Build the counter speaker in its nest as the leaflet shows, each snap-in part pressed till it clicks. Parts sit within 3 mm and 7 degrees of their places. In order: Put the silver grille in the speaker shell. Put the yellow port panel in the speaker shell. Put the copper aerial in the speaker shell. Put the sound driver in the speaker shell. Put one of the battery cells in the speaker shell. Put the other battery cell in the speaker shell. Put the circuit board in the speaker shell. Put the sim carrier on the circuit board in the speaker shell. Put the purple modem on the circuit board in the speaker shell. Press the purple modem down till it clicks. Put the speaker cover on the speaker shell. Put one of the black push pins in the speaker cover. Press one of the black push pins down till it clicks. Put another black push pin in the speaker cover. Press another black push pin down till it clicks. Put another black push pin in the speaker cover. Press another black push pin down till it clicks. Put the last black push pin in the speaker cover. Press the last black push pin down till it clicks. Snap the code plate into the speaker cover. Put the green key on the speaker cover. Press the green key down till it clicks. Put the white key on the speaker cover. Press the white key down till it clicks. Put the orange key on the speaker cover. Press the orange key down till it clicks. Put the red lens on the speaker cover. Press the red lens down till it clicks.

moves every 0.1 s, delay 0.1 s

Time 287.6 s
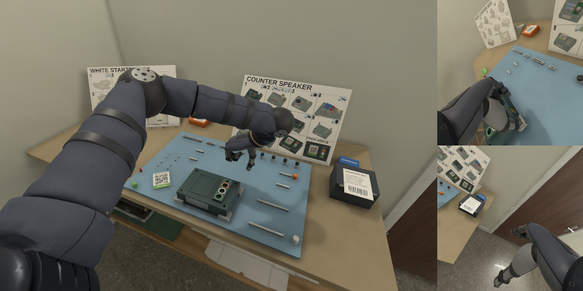C537 R627565285500600500554500584096t515488623i521606624m504606625r487607622l472604602e612507184 L521615383499600499577500436029t515484624i515422626m506457574r490460565l479461559e469544347 E533537

L529502538501514499500t500492500i500506500e527509497
L528503538501514499500t500496500i500506500e527512496
L527504536501514499500t500497500e528513495
L525506532501513500500t500498499i500505499
L522507528501512500500t501486497i502514496m500500498r500499499l500499499
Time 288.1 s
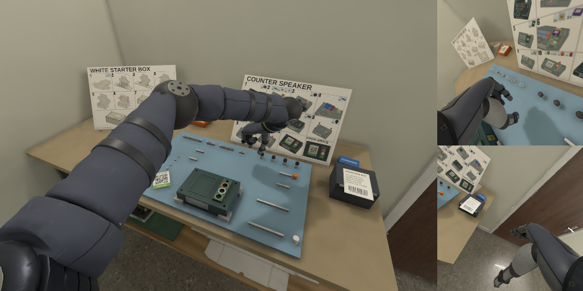C537 R627565285500600500554500584096t515488623i521606624m504606625r487607622l472604602e612507184 L537617404499600499558500419015t515475624i515433626m506457574r490460565l479461559e484551344 E533537

L516510522501511499500t500497499i500504499m499500500r500499501l500499500
L512512516501509499500t501492498i501508498m500500498r500499499l500500499
L507512509501506499500t500506502i499492502m500500501r500500501l500500501
L503511503
L501506501501501500500
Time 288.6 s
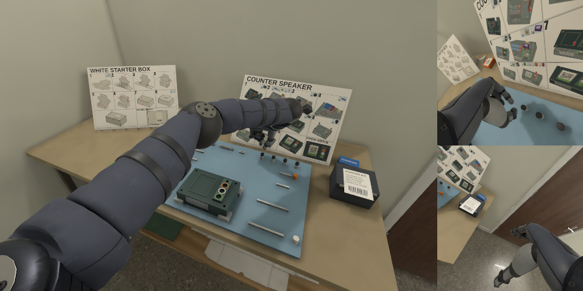C537 R627566285500600500554500584096t515488623i521606624m504606625r487607622l472604602e612508184 L543623412500600499544500410006t515469624i516438624m506457573r490460565l479461559e491559342 E533537

L500502500
hold
hold
L500500500
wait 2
L503507501
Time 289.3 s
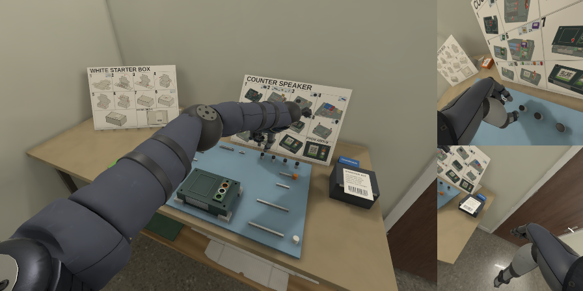C537 R627566285500600500554500584096t515488623i521606624m504606625r487607622l472604602e612508184 L544624413499600500544500410013t515473625i515434625m506457574r490460566l478461560e492559342 E533537

L505513502
L504517501500500499500
L502516501
L500513500
L499509500
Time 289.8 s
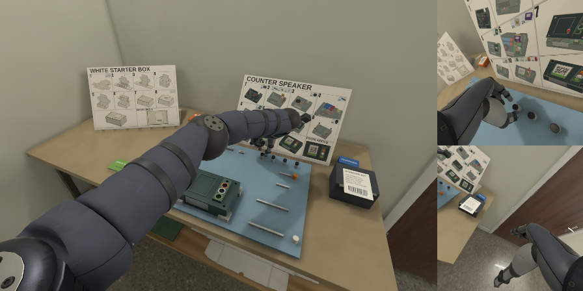C537 R627566285500600500554500584096t515488623i521606624m504606625r487607622l472604602e612508184 L545631413500600500544500410013t515473625i515434625m506457574r490460566l478461560e495565339 E533537

L500505500
L500501500
hold
hold
Lt500494500i500503500
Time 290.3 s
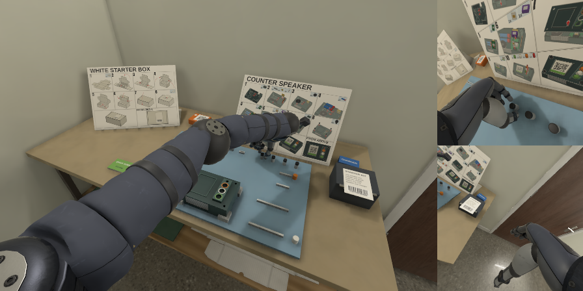C537 R627566285500600500554500584096t515488623i521606624m504606625r487607622l472604602e612508184 L545633413500600500544500410013t515473625i515434625m506457574r490460566l478461560e495566339 E533537

Li500504500
Lt500494500i500504500
Lt500495500i500505500
L500500500t500495500i500505500
Lt499499500i500505500
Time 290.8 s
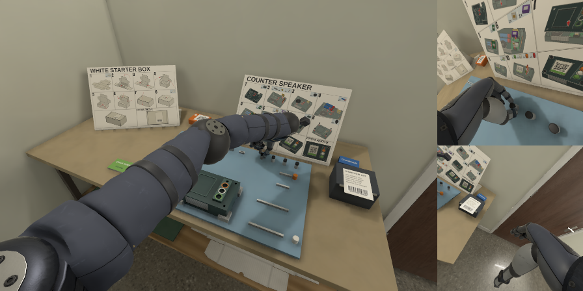C537 R627566285500600500554500584096t515488623i521606624m504606625r487607622l472604602e612508184 L545633413500600500544500410003t515466625i516440626m506457574r490460566l478461560e495566339 E533537

Lt500496499i500503499
Lt500491497i501507497m500500498r500500498l500500498
Lt501488496i501509497m500500497r500500497l501500497
Lm500500497r500500497
Li501510497m500500497r500500497l501499497
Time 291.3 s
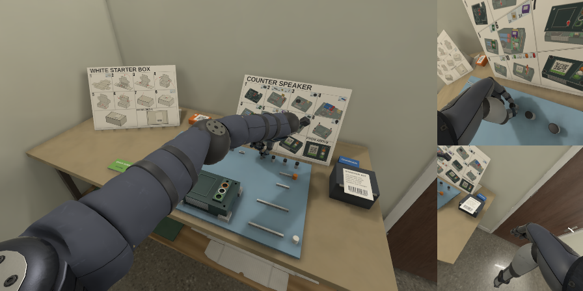C537 R627566285500600500554500584096t515488623i521606624m504606625r487607622l472604602e612508184 L545633413500600500544500410001t515464624i516441626m506456572r490460563l479461557e496566339 E533537

Li502510497m500500497r500500497
L500499500t501493498i501507498m500500497r500500497l500500498
L500495500t501495499i501505499m500500497r500500497l500500498
L500490500m500500497r500499498
L499487500m500500499r500499500
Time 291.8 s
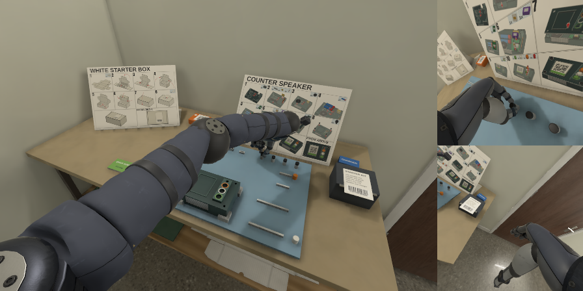C537 R627566285500600500554500584096t515488623i521606624m504606625r487607622l472604602e612508184 L545631413500600500544500410002t515465625i516440626m506456567r490459559l479460553e495565340 E533537

L498486498l500500501
Re500500501 L494485491e484480508
L489483483
L481483473m500500501
L475484464501500501500t501493498i501507498
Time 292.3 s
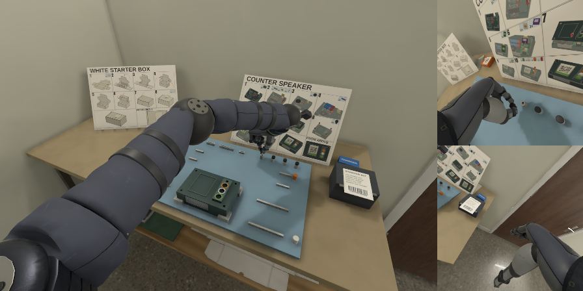C537 R627566285500600500554500584096t515488623i521606624m504606625r487607622l472604602e612508184 L540623406500600501544500410002t515465625i516440626m506456567r490459560l478460554e482553345 E533537

L472487459t501492497i501508497m500500499r500499499l500500499e458472507
L472490457t501491497i501509497m500500498r500499498l500499498
L472492457500500500500t501490497i501509497m500500497
L472495458t501489497i501510497r499499498l500499498
L473497461500500501500m500499498e473489499
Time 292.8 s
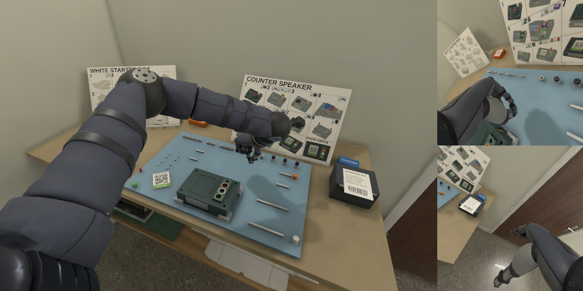C537 R627566285500600500554500584096t515488623i521606624m504606625r487607622l472604602e612508184 L525617383500600503544503410001t515464624i516441626m506456565r490458558l478459552e461543347 E533537

L476500465m500499498r500499498e479490498
L481503471
L486506477
L491509486500501501500
L495510494t501493498i501508497
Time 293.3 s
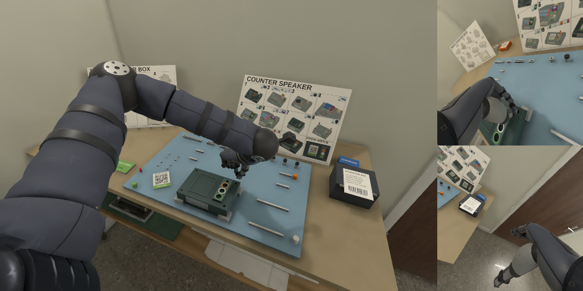C537 R627565285500600500554500584096t515488623i521606624m504606625r487607622l472604602e612508184 L516619369499600504543504410001t515464624i516441626m507455563r490457556l478458551e453541347 E533537

L499507498t501496499i501505498m500500501r500501501l501500501
Lm500501503r500501502l501501502
Lr500501503
Lm500501503l500501502
hold
hold
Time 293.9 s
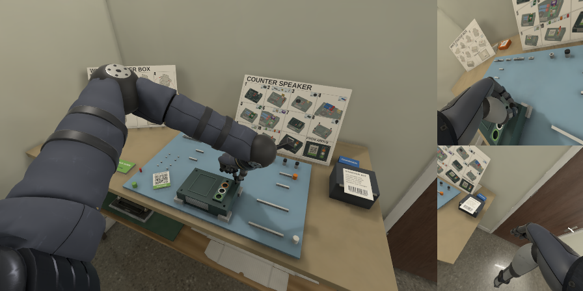C537 R627565285500600500554500584096t515488623i521606624m504606625r487607622l472604602e612508184 L515621368499600504543504410002t516465625i516440625m507456567r490458559l478460554e453542347 E533537

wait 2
L500500499501499499500
L500501499
L500503499
L500504500
L500504500
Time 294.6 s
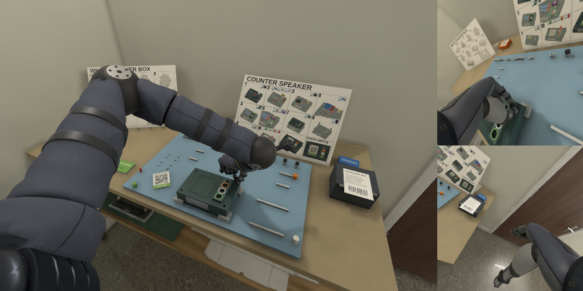C537 R627565285500600500554500584096t515488623i521606624m504606625r487607622l472604602e612508184 L515622368500600504544504410002t516465625i516440625m507456567r490458559l478460554e453542347 E533537

L500503500
L500503500
hold
hold
hold
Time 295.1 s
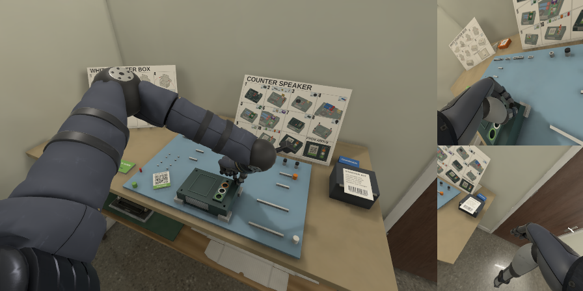C537 R627565285500600500554500584096t515488623i521606624m504606625r487607622l472604602e612508184 L516623368500600504544504410001t516465625i516441625m507456567r490458559l478460554e454543347 E533537

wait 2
Lt500497499i500502499
Lt499500500i500501500
Lt500502500i500499500
Lt500503500i500497500
Lt501504500i500496500
Lt500505500i499495500m500500502r500501502l500500501
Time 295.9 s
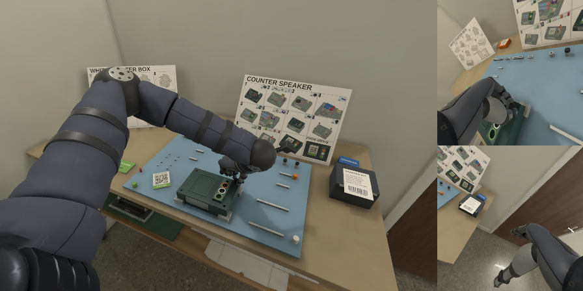C537 R627565285500600500554500584096t515488623i521606624m504606625r487607622l472604602e612508184 L515624368500600504544504410005t515468625i516438625m507456567r490458559l478460554e454543347 E533537

Li499498500m500501503r500500502l500500502
Lm500501504r500500502
L500497500m500501503r500500502l500500502
L500492500
L500488498499500500500m500500502r500500502l500500502
